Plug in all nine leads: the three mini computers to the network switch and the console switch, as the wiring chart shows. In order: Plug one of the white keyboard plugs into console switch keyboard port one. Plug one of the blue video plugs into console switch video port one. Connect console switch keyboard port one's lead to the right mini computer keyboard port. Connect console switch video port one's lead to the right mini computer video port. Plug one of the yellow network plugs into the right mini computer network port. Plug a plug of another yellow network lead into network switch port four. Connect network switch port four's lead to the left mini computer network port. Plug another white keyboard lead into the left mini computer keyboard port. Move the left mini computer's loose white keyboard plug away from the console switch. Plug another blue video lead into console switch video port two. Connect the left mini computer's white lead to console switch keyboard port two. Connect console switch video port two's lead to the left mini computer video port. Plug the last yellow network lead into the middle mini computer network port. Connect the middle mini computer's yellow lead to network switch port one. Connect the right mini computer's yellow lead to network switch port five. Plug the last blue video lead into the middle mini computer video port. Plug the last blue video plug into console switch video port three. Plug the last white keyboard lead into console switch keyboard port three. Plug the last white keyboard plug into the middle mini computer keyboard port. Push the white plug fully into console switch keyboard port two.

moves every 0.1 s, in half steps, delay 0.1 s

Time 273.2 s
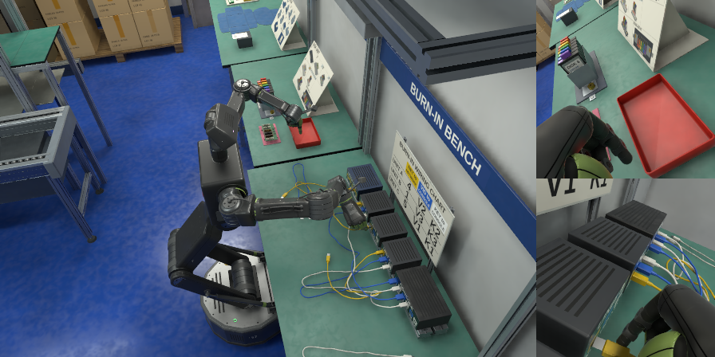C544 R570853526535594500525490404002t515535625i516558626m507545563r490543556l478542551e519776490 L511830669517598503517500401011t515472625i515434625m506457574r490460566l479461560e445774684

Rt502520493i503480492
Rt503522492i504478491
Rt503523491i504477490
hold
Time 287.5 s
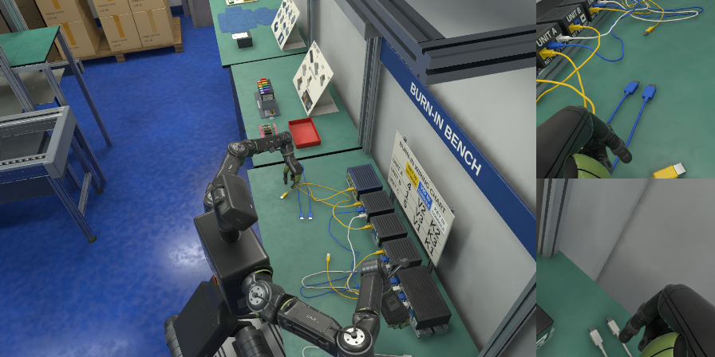C544 R578830412515599508543500410012t515528624i515566626m506543574r490540566l479539560e532767363 L495858600474593474429500570014t515474625i515433625m506457574r490460566l479461560e438793586

L544496480502510501500 B500501522
L542498480500508500500 B500500522
L540500482500508500500 B499500521
L538498484500508500500 B499500519
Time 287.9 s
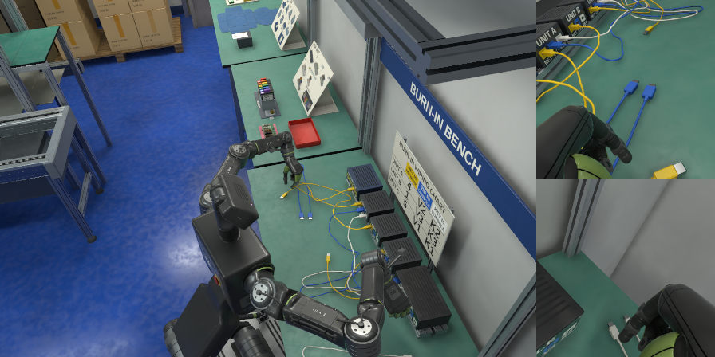C544 R580830422515599509549500413012t515528624i515566626m506543574r490540566l479539560e537767369 L494858601474593474429500570014t515474625i515433625m506457574r490460566l479461560e440795584

L534496485500506500500 B500500517
L527498487500506500500 B500500514
L522498489 B500500512
L516498492500504500500 B500500509
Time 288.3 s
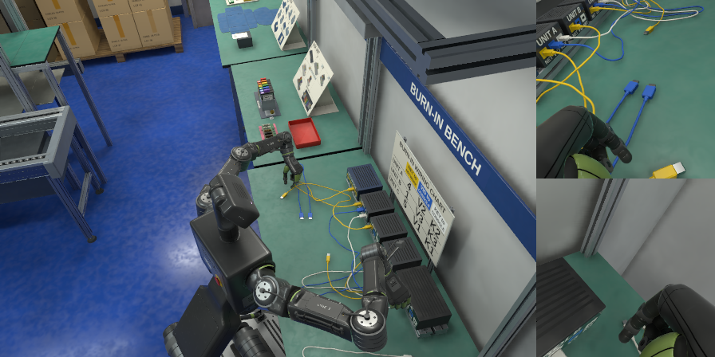C544 R582830428514599509553500415012t515528624i515566626m506543574r490540566l479539560e541768374 L494858601474593474429500570014t515474625i515433625m506457574r490460566l479461560e442796581

L509496493 B500500506
hold
hold
L498498499
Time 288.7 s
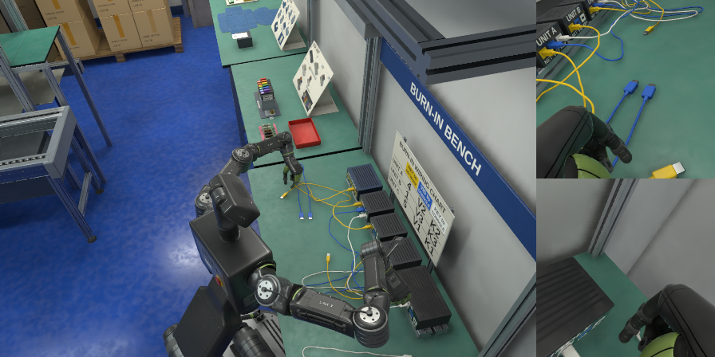C544 R582830430514599510555500416012t515528624i515566626m506543574r490540566l479539560e542768375 L494858601474593474429500570014t515474625i515433625m506457574r490460566l479461560e442796581

hold
hold
hold
L501498494509498491500
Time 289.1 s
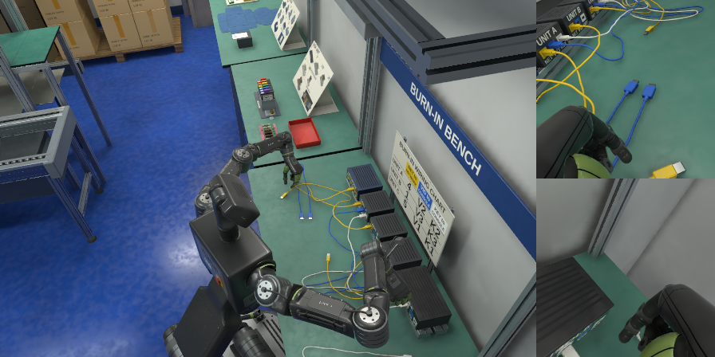C544 R582830430514599510555500416012t515528624i515566626m506543574r490540566l479539560e542768375 L494858601474593474429500570014t515474625i515433625m506457574r490460566l479461560e443796580

L502498490515498485500
L497496492512498488500
hold
hold
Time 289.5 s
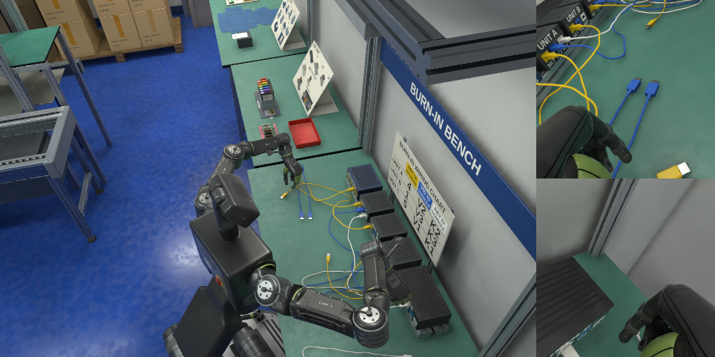C544 R582830430514599510555500416012t515528624i515566626m506543574r490540566l479539560e542768375 L495858600481596481428500569014t515474625i515433625m506457574r490460566l479461560e433793584

hold
L493504495
L486510487
L474520480
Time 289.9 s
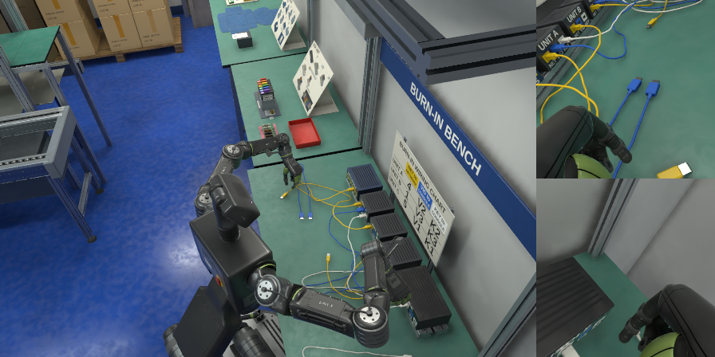C544 R582830430514599510555500416012t515528624i515566626m506543574r490540566l479539560e542768375 L494859599482597481428500569014t515474625i515433625m506457574r490460566l479461560e430793584

L467528476
L475526482
L487522490
L495518496
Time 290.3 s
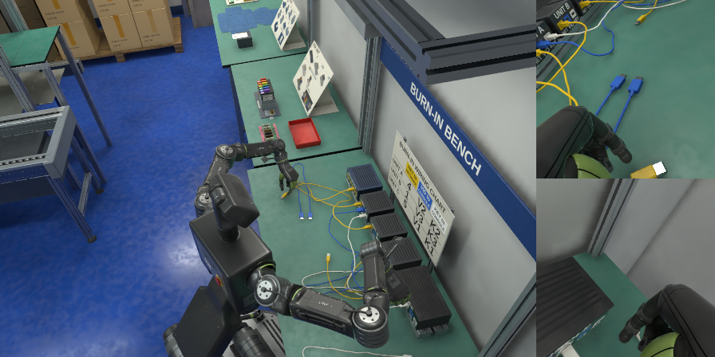C544 R582830430514598510555500416012t515528624i515566626m506543574r490540566l479539560e542768375 L489865595482597481428500569014t515474625i515433625m506457574r490460566l479461560e425795585

L498516499
L499510497
L499506497
L498502499
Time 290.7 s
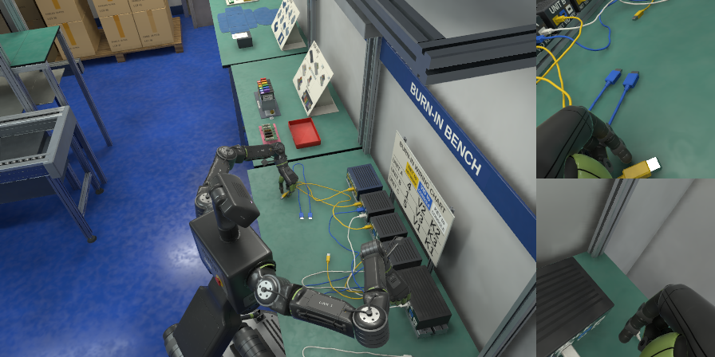C544 R582830430514599510555500416012t515528624i515566626m506543574r490540566l479539560e542768375 L489868595482597481428500569014t515474625i515433625m506457574r490460566l479461560e425796585

hold
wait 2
Lt500494500i500504500
L498498499
Lt500494500i500504500
